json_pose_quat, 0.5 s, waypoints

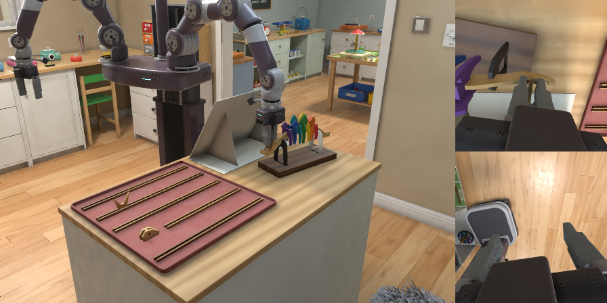R 322 -432 198, 0 0 -100, 0 -100 0, 94. L 142 608 122, -1 -1 -100, 91 -42 -1, 14. Base. Camera 1382 1152 650, -80 -46 -39, -50 87 0
{"right": {"position": [0.322, -0.432, 0.198], "rotation": [0.000, -1.000, 0.000, 0.001], "gripper": 0.094}, "left": {"position": [0.142, 0.608, 0.122], "rotation": [0.000, 0.842, 0.540, -0.007], "gripper": 0.014}, "base": [0.000, 0.000, 0.000]}

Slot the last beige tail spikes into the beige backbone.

{"left": {"position": [0.144, 0.607, 0.149], "rotation": [0.000, 0.842, 0.540, -0.006]}}
